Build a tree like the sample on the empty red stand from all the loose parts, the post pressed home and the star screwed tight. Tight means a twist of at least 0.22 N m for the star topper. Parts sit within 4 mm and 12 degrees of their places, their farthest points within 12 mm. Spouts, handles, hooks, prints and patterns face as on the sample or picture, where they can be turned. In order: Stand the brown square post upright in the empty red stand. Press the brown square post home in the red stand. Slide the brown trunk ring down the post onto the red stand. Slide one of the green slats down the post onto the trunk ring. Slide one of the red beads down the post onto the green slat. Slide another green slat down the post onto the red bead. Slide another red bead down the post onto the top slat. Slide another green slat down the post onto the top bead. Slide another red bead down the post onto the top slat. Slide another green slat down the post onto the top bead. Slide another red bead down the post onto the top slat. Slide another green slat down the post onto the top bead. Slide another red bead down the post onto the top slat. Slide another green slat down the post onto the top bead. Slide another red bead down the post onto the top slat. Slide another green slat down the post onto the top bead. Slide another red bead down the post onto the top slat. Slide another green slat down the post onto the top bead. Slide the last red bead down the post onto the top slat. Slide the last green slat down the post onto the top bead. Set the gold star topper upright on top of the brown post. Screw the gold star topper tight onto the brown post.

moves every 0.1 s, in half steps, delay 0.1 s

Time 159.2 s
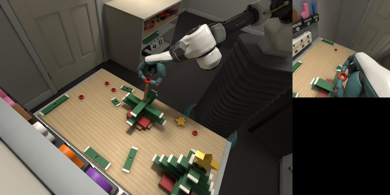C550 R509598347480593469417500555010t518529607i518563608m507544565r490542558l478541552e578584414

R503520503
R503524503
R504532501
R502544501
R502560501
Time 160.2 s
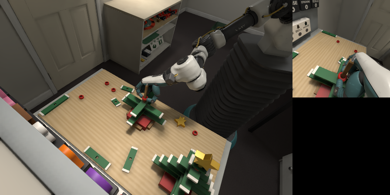C550 R509625347480593469417500555010t518529607i518563608m507544565r490542558l478541552e584594416

R501508503
hold
hold
R504496501
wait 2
Rt499501499i500496498
Rt500501500i500499500
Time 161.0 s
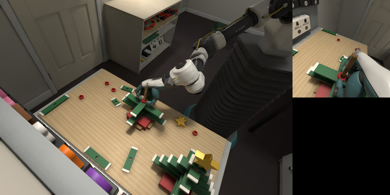C550 R509627347479593469417500555010t518529607i518563608m507544565r490542558l478541552e585595416

Rt500499500i500501500
Rt500496500i500503500
Rt500494501i500505500
Rt499490500i499510499m500499504r500498503l500499502
Rt499494499i499508499m500500506r500499505l500498505
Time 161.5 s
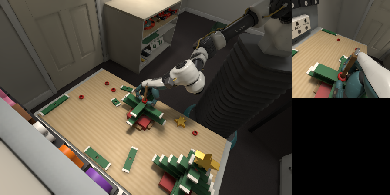C550 R509627347480593469417500555017t518524608i518568608m507544565r490542558l478541552e585595416

Rt499498499m500500506
Ri499501500m500500505r500500503l500500503
Rr500500502l501500502
R504492506r500500502
R512484515r500500502
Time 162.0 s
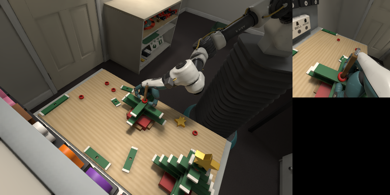C550 R510627347480593469417500555024t517520607i516574608m507543574r490541564l479540558e584595416

R520474528l500500501
R531468539r500499501
R544466543497502501500
R564478542496504501500
R579492539496506501500
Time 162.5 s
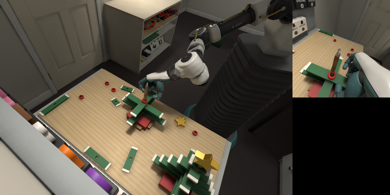C550 R516621355478592468417500556024t517520607i516574608m507543574r490540566l478539559e575584434

R573500528498506499500
R553502517498506499500
R530500506
hold
R502498501
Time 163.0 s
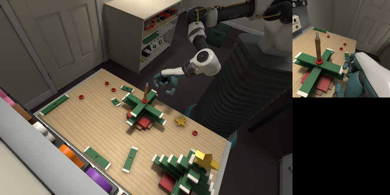C550 R529622360476591467420500560024t517520607i516574608m507543574r490540566l478540559e570571441

hold
hold
hold
B500499500
B499497500
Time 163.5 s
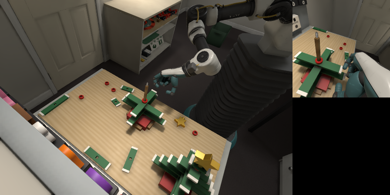C550 R529622361476592467420501560024t517520607i516574608m507543574r490540566l478540559e570570441

B498494501
B497490502
B497487502
B496484502
B495480503
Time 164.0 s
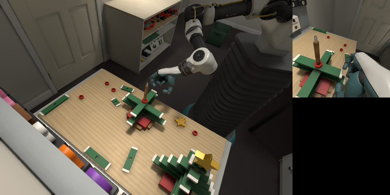C550 R524622362477592467420501559024t517520607i516574608m507543574r490540566l478540559e564571443

B494477504
B493475504
B492472504
B492469504
B492467505
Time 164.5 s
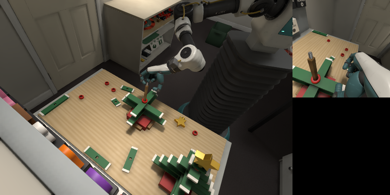C550 R511622365477592467419501558024t517520607i516574608m507543574r490540566l478540559e550571446

B491465505
B490463505
B490461506
B490460506
B489459506
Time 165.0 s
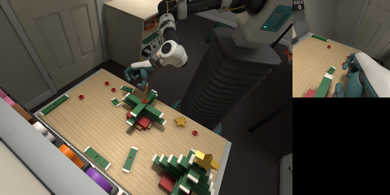C550 R492622369478592466417501556024t517520607i516574608m507543574r490540566l478540559e530571451

B489457506
B489457506
B488457506
B488456507
B489455507
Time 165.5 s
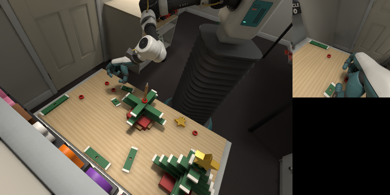C550 R471622373479592466416501554024t517520607i516574608m507543574r490540566l478540559e507571456

B489456506
B489457506
B489457507
B489459506
B489460506
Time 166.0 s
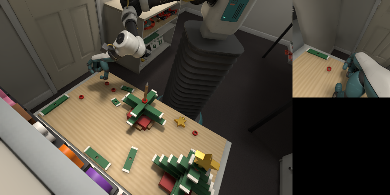C550 R449622376480592465415501552024t517520607i516574608m507543574r490540566l478540559e483570460

B490461506
B490463505
B491465505
B492468505
B492469505
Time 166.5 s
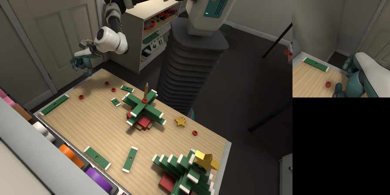C550 R431622379480592465414501550024t517520607i516574608m507543574r490540566l478540559e463570463

B493472504
B493475503
B494478503
B495481503
B496484503
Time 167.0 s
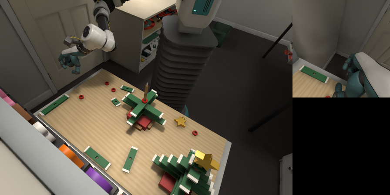C550 R419622380481592465413501549024t517520607i516574608m507543574r490540566l478540559e450570465

B497487502
B497490501
B498494501
hold
hold
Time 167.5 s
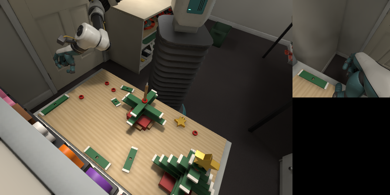C550 R415622381481592464413501549024t517520607i516574608m507543574r490540566l478540559e445570466

hold
hold
hold
hold
hold
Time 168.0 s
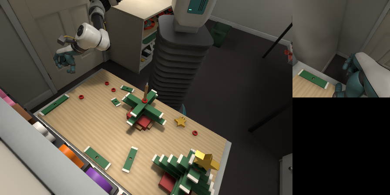C550 R415622381481592465413501549024t517520607i516574608m507543574r490540566l478540559e446571466

hold
R494510494498500499500
R482524485496500501500
R473544473496502501500
R472558460496504501500
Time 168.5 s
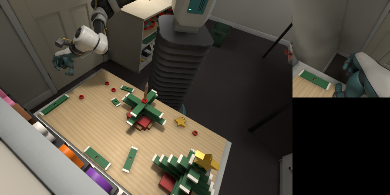C550 R412627378481591463413502549024t517520607i516574608m507543574r490540566l478540559e452586464

R474568448497504501500
R476568442499504504500
R480566444502504505500
R483560452502506505500
R488546464503504503500
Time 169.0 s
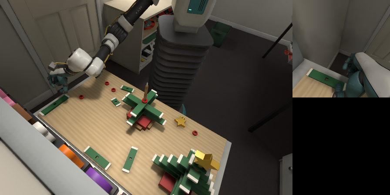C550 R406644364479591464415501552024t517520607i516574608m507543574r490540566l478540559e472604442

R492530476501502503500
R497512490
hold
hold
hold
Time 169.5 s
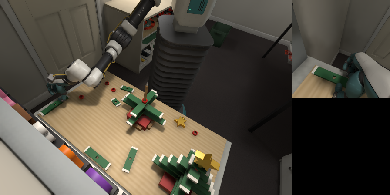C550 R405649361478591465415500553024t517520607i516574608m507543574r490540566l478540559e476604436

hold
R499496502
hold
R501494503
hold
hold
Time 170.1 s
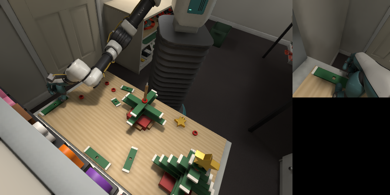C550 R404648361478591465415500553024t517520607i516574608m507543574r490540566l478540559e476604436

R501496503
R499498502
R493510495
R488522487
R485536482
R486540484
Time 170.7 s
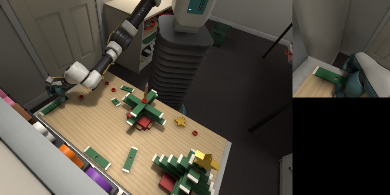C550 R402653359478591465415500553024t517520607i516574608m507543574r490540566l478540559e478603430

R495536492
R500524500
R503508503
hold
R503496503
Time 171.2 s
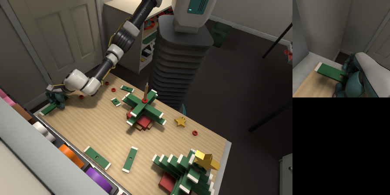C550 R401659357478591465415500553024t517520607i516574608m507543574r490540566l478540559e480601426

hold
hold
Rt500505500i501495500
hold
Ri501495500
Rt500502500i500495500
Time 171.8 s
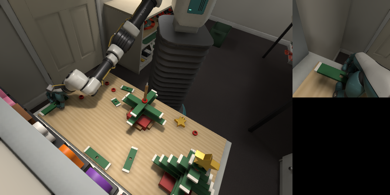C550 R401660357478591465415500553018t517524607i517570608m507543574r490540566l478540559e480601426

Rt500502500i500495500
Rt500502500i500495500
Rt500500499i500499500
Rt500503498i501496498r500500499
Rt501508497i502493496m500500497r500500497l500500498
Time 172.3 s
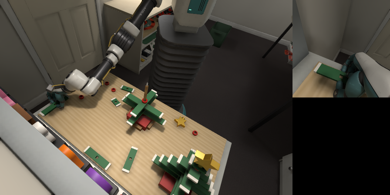C550 R401660357478591465415500553014t517525606i517565608m507543574r490540566l478540559e480601426

Rt501511496i502490495l501500497
R501494503m500500497r500500497
Rt501512496i502487495m500500497r500500497l501501498
R502486501m500500497r500500497l501500498
R504472501i502487494m500500497r500500497l500500498
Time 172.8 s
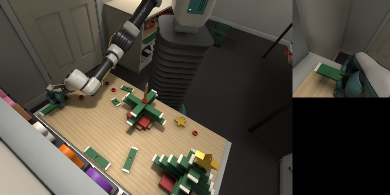C550 R401659357478591465415500553013t518527607i518565608m507543569r490540561l479540556e480601426

R509454499500494500500
R522436493502484501500m500500497r500501497l500500498
R543426486504474501500
R564426481504466499500t501512494m500500497l500501498
R578430477504462499500
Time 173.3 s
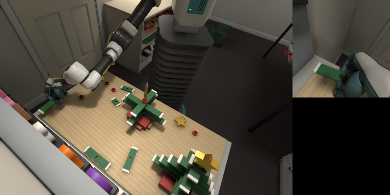C550 R407646355482591464409499542012t518527607i518565608m507543565r490541557l479540553e476604435

R585432477504462499500m500501498r499501499l500501499
R590436479504462499500
R592436482503462499500
R593438484503462499500m500501500r500502499l500501499
R592438486503462499500
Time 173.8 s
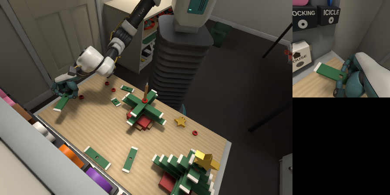C550 R429630350494593463401498510013t518527607i518565608m507544563r490542556l478541552e476607442

R594438487501464498500
R595436490501464498500
R594436491501462498500
R594436493501462498500
R595438496499462497500
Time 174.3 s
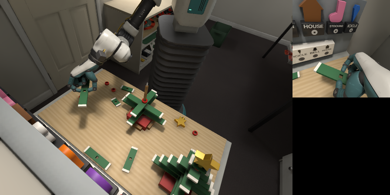C550 R453615347507593464403499478013t518527607i518565608m507545563r490543556l478542551e480610442

R594438498498460499500
R591440501498460499500
R589440500498462499500
R589442500498462499500
R589446500497462497500
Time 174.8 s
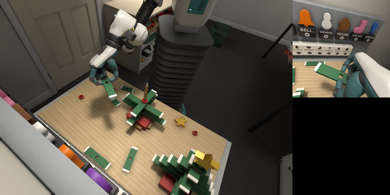C550 R476600347519592467416498446013t518527607i518565608m507545563r490543556l478542551e488612435

R590452498497462497500
R593460495499462497500
R596476494499464497500
R599496497499470496500
R590510505501478496500
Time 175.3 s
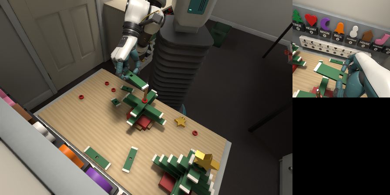C550 R499592347531591474437499422013t518527607i518565608m507545563r490543556l478542551e507614425

R568514512501486498500
R542510513498492499500
hold
R505498504
hold
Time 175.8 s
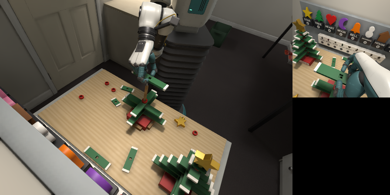C550 R512595349534591476445499417013t518527607i518565608m507545563r490543556l478542551e519616426

hold
hold
hold
R504498501
R506498502
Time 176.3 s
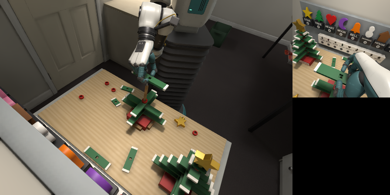C550 R512595349535591476445499417013t518527607i518565608m507545563r490543556l478542551e520616426

hold
hold
hold
R495506496504500499500
R490516492509498499500
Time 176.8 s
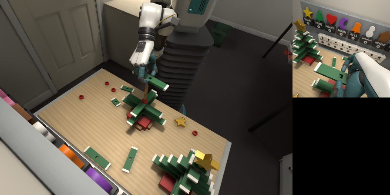C550 R512595348535591477445500417013t518527607i518565608m507545563r490543556l478542551e520616426

R491520495
R498520499
R503522503
R505524504
R504532501
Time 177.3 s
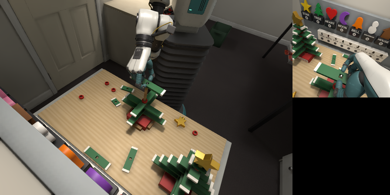C550 R510602348535591480445503416013t518527607i518565608m507545563r490543556l478542551e517618429

R502546501
R501556503
R503562503
R503564503
R504562501
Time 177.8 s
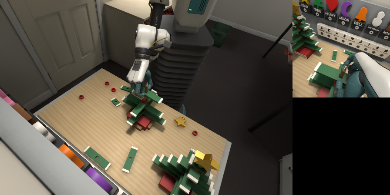C550 R510616348535591480445503416013t518527607i518565608m507545563r490543556l478542551e517622440

R503546503
R503528503
hold
R502502501
hold
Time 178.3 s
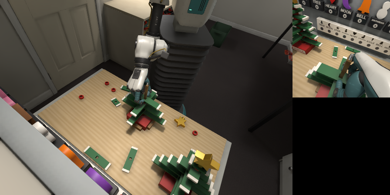C550 R510624348535591480445503416013t518527607i518565608m507545563r490543556l478542551e517624444

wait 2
Rt500506497i501493497
Rt500501500i500499500
Rt500498500i500502500
Rt500495501i500504500
Rt499492501i499508499m500499503r500499502l500499501
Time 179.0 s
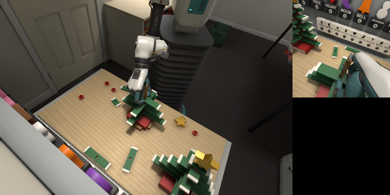C550 R510624348535591480445503416015t518526607i518567609m507545563r490543556l478542551e517624444

Rt499496499m500499506r500497504l501497503
Ri499503499m500500506r500499505l500499503
Rm500500506r500499503l500500504
Rm500499505r500501504l501499505
R501496503t500501500m500499504l501500503
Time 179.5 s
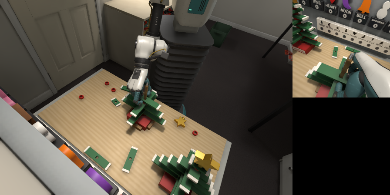C550 R510624348535591480445503416023t517521607i517573607m507544571r490541561l478540555e517624444

R493486508r500500503
R481472517l500500502
R465464521500498500500r500500502
R447464523501494503500r500499501
R431476520503488503500r500499501
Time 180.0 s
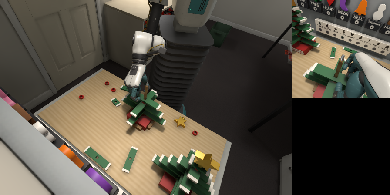C550 R505619351535592480446503416022t517521607i517573607m507543574r490541565l478540559e503622446

R421494512505482504500r500499501
R415510506508478503500
R408522503508476503500
R399532502508476501500
R394538504506476500500
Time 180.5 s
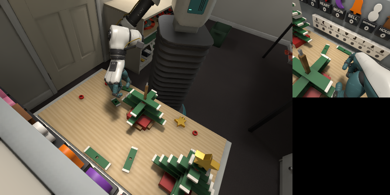C550 R483621353535593492461507408022t517522607i517573607m507543574r490540566l478540559e464600456

R393538508504478499500
R392538516503480499500
R394538523503482499500
R396536530501484498500
R399534538498486499500
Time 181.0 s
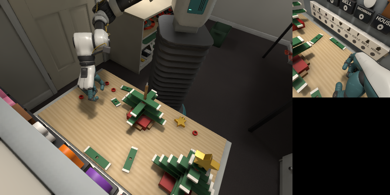C550 R455632357536593502479511403022t517522607i517573607m507543574r490540566l478540559e449579461

R401534545496488501500
R405536551494488500500
R411538557491488501500
R421540559489488500500
R446536549489490500500
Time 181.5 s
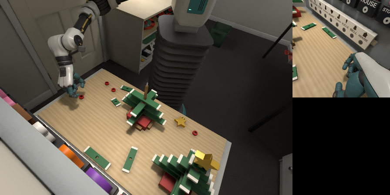C550 R430642369537593501490505401022t517522607i517573607m507543574r490540566l478540559e446571462

R471530534491492501500
R491516518496496501500
hold
hold
R504496501
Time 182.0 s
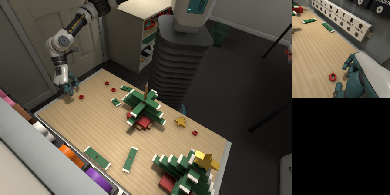C550 R424647374537593498494500400022t517522607i517573607m507543574r490540566l478540559e447573462

hold
R509504499
R519518494
R526532492
R529542491
